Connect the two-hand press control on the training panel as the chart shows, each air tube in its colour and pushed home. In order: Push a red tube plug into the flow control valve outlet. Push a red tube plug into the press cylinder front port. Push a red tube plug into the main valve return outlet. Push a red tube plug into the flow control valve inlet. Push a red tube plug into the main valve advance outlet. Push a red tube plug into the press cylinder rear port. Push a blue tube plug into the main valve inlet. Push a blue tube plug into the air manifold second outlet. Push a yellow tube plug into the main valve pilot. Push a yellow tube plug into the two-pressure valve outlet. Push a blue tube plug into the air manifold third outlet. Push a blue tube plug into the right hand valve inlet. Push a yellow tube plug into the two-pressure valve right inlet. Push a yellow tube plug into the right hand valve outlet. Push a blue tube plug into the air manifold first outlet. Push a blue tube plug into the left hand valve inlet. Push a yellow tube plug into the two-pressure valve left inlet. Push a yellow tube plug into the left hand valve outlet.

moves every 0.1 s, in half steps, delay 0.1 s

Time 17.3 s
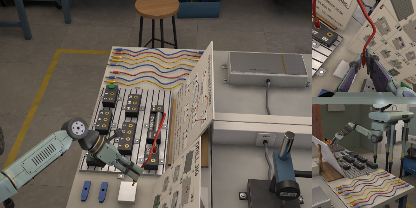C543 R480772467576563485523452415012e374741410

R485494631530514473500
R485492631529516469500
R489490633529518466500
R497490626528516464500
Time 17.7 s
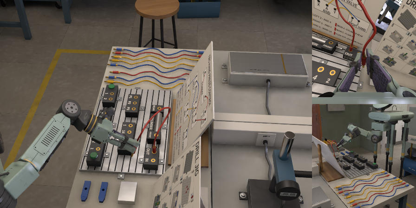C543 R476770496587548488504469405012e396742421

R517496613525512464500
R543508591526506466500
R565524558526502471500e559540547
R576536523522500482500e531544519
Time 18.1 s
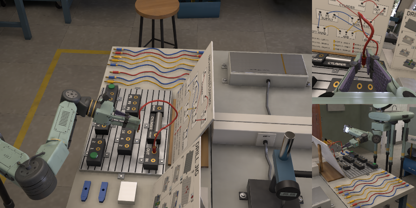C543 R482771518596527488491489401012e416747437

R565540504515498490500e514542504
R540532496509498495500
R519518495
R506508495501500502500
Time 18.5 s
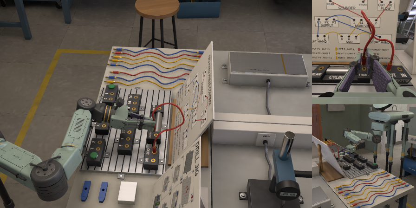C543 R494778520597521491491500400012e418753437

hold
R502500499
hold
hold
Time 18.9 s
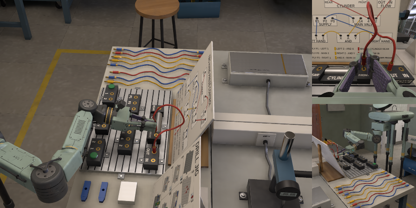C543 R494778520597521491491500400012e418754437

hold
hold
hold
R500502500
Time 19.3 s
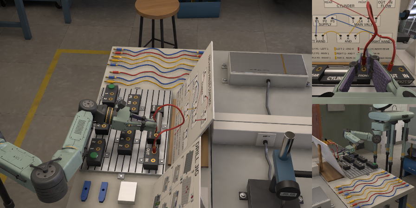C543 R494778520597521491491500400012e418753437

R500508500496500501500
R503518500491500502500
R503522500
R501524502
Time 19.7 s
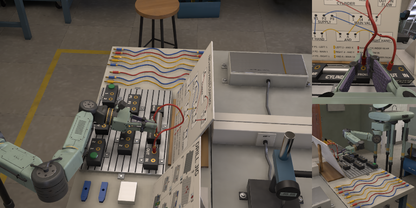C543 R495781520597522490491496401012e419754438

R503528500e504502505
R503534500e503480510
R503528500e503482510
hold
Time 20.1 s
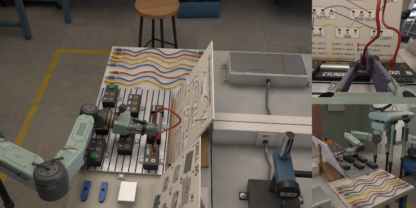C543 R495784520598519490491496401012e419752440

R502508499
R499502498
hold
hold
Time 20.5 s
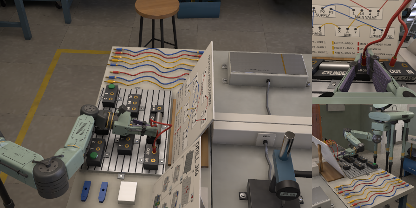C543 R495785520597521490491496400012e419751439

hold
hold
hold
R499502498498502501510
